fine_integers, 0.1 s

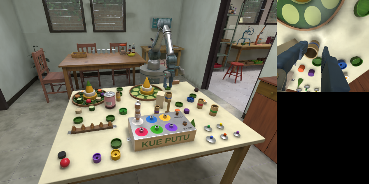R 537 122 130, 7 4 -100, -44 90 0, 45. Base. Camera 1794 -158 694, -89 -1 -45, -2 100 1
53662,12155,12985,-6939,29845,320,4504,0,0,0

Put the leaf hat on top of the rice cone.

53844,12154,13156,-6935,29845,321,4504,4,-12,0
